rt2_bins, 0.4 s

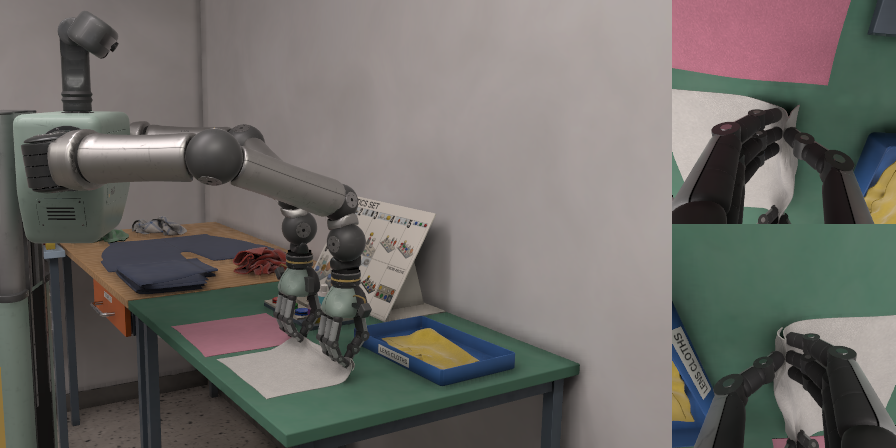R 634 -259 44, -1 0 -100, -89 -46 1, 0, tips 0 -9 144, 23 11 146, 0 8 147, -23 11 147. L 544 -99 45, 0 0 -100, 89 46 0, 0, tips 0 9 144, 23 -11 147, 0 -9 146, -23 -11 147. Base. Camera 546 -1745 566, 5 98 -17, 100 -5 0

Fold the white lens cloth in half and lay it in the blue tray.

0 127 127 134 128 126 128 255 128 128 128 128 128 128 128 128 128 128 128 128 128 128 135 130 127 128 255 128 128 128 128 128 128 128 128 128 128 128 128 128 128 128
